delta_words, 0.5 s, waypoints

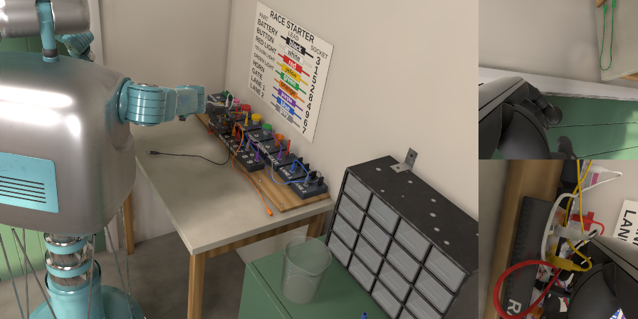R 53 937 1540, 68 55 -49, 59 0 81, 14, tips 17 28 106, 17 69 107, 6 43 74. L -473 698 1403, -49 87 12, -26 -1 -97, 12, tips 18 -28 107, 17 -66 108, 7 -44 74. Base. Camera 994, 5 58 82, 100 -9 0

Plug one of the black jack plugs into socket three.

R left 17 up 46 away 9 tipnear 1 close 2t500500500i500497501m500500500 L right 0 open 1t500500500i500500500m500500500 B500500500
